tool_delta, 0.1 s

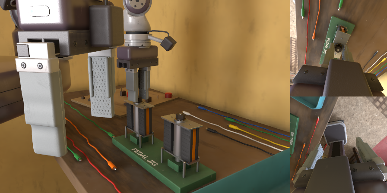R -69 93 256, 0 100 0, -29 0 -96, 94. L -18 161 627, 0 100 0, 73 1 68, 25. Base. Camera 304, 0 25 97, 100 1 0

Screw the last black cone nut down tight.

R500500500 L500500500500500492475 B500500500
